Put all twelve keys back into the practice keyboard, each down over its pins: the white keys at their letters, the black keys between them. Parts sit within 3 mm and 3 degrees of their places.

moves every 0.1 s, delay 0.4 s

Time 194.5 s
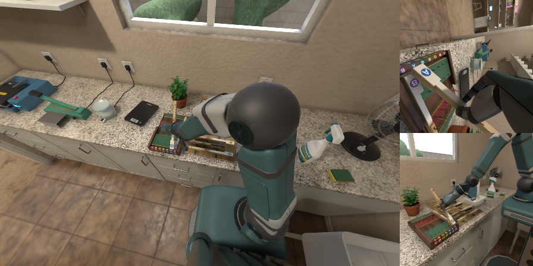C556 R462650360509575566401500514002t516534624i516557625m507545562e522537283 E510556

R502520508
R501513505
R500504502499501500500
R499499500497501500500
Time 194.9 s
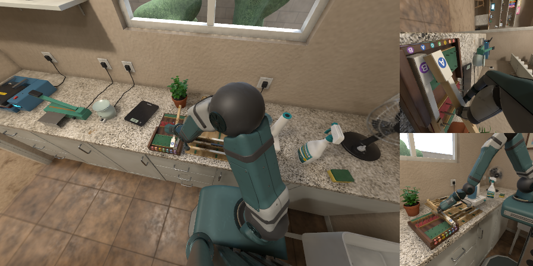C556 R463660368509570571401499514002t516534624i516557625m507545562e516544292 E510556

R497496500494503501500
R496496499491505502500
R496497499491505502500
R497499499493504501500
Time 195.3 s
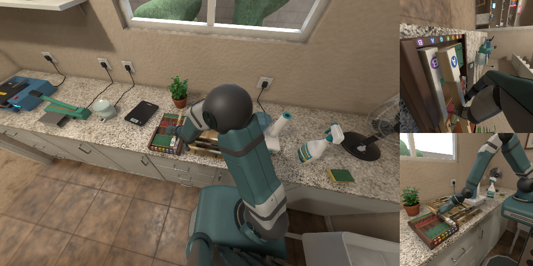C556 R463665369510570571401499515002t516534624i516557625m507545562e513548297 E510556

R498499500
hold
R500500500500500500500
hold
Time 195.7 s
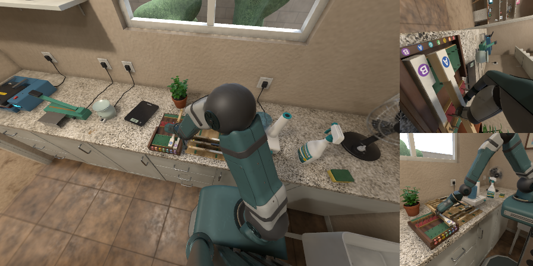C556 R462664369512578562402499521002t516534624i516557625m507545562e514547296 E510556

R500499500
R501497499503499501500
R502495498505498501500
R501496499504499501500
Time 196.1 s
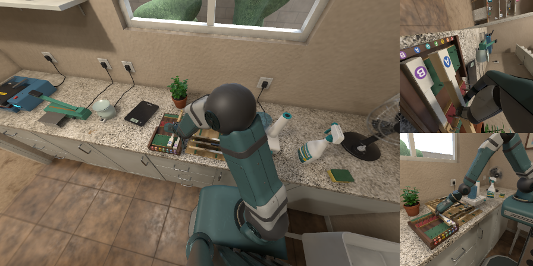C556 R461664369513579560402499522002t516534624i516557625m507545562e514547296 E510556

hold
R500504500
R501507500
R501506499502499500500
